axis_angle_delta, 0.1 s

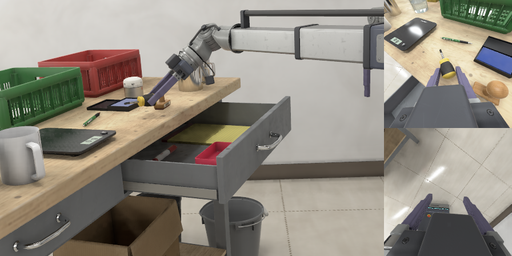R 794 -170 860, 0 0 -100, 0 -100 0, 80. L 787 601 948, 8 77 -63, 99 -10 0, 39. Camera -607 995 1255, 91 -33 -27, -36 -93 -7

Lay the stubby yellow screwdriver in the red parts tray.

right position: 0.0 0.0 0.0; rotation: 0.42 -0.91 -0.01 0.1
left position: -1.2 -2.3 0.4; rotation: 0.11 -0.04 -0.99 10.9; gripper: 0.1
